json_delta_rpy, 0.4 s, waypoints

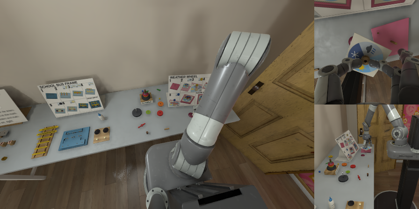R 392 -308 956, -1 1 -100, -29 -96 -1, 16, tips 0 -23 158, 30 95 176, 0 16 161, -30 94 176. Base. Camera 11 142 1707, 57 -11 -81, -19 -98 0

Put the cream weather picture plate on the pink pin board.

{"arm": {"position": {"x": 4.5, "y": -67.3, "z": 0.9}, "rotation": {"roll": -0.7, "pitch": -0.3, "yaw": -34.7}, "grip": 0.01, "thumb": {"thumb_x": 0.0, "thumb_y": 7.3, "thumb_z": -3.7}, "index": {"index_x": 0.0, "index_y": -0.6, "index_z": 0.3}, "middle": {"middle_x": 0.0, "middle_y": -10.5, "middle_z": -5.6}, "ring": {"ring_x": 0.0, "ring_y": 0.4, "ring_z": -0.2}}, "base": {"forward": 0.3, "left": 0.0, "turn_left": 0.0}}
